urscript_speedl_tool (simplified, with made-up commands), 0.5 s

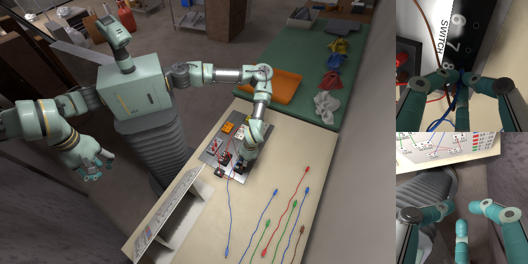R -353 480 238, 0 100 0, -96 0 -26, 23, tips 0 -20 147, 17 10 146, -17 9 146. L 162 869 433, -4 100 0, 98 4 19, 7, tips 0 9 146, 12 -6 146, -11 -6 146. Base. Camera 947, -8 80 59, 99 10 0

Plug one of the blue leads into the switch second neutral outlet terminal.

right: speedl(in_tool([0.000, 0.001, 0.000, 0.00, 0.00, 0.00]), a=5)
right: rq_move(214)
right: set_thumb([0.000, 0.000, 0.000])
right: set_index([0.000, 0.000, 0.000])
right: set_middle([0.000, 0.000, 0.000])
left: speedl(in_tool([0.000, 0.001, 0.000, 0.00, -0.01, 0.00]), a=5)
left: rq_move(255)
left: set_thumb([0.000, 0.000, 0.001])
left: set_index([0.000, 0.000, 0.000])
left: set_middle([-0.003, -0.001, 0.002])
set_base([0.000, 0.000, 0.000])
